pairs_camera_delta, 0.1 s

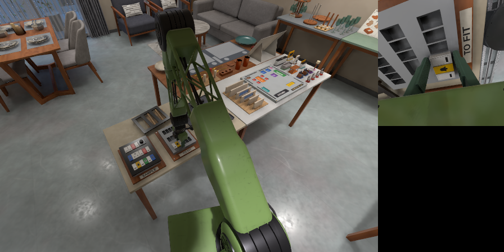R -56 113 1154, 0 65 76, 55 63 -55, 53. Head -11 49. Camera 987, 0 -66 -75

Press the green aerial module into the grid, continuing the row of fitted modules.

position x=+0 y=-11 z=-8 rotation rx=-0.1 ry=+0.1 rz=+0.0 grip=+7 | head pan=-0.1 tilt=+0.0
